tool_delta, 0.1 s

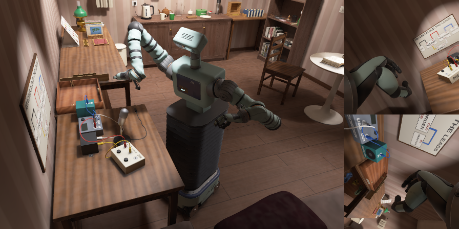R -285 672 1421, -14 44 89, -99 -4 -13, 16, tips 14 20 91, 14 59 92, 5 36 62. L 235 684 941, -65 76 -4, 66 59 47, 15, tips 14 -20 91, 14 -59 92, 5 -37 62. Base. Camera 998, 2 55 83, 100 -4 0

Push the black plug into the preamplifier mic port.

R500500500500500500499t500500500i500500500m500501499 L500500500500500500500t499501500i500500500m500500500 B468453442
